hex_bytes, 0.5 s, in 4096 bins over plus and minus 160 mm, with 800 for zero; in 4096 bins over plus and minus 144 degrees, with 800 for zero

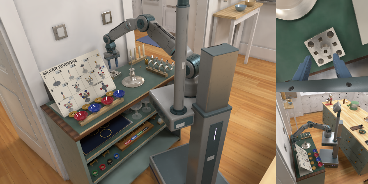R -241 746 1494, 0 100 0, -87 0 -49, 46. Base. Camera 839, -4 55 83, 100 7 0

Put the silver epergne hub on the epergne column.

82784E86C80080080394E800800800
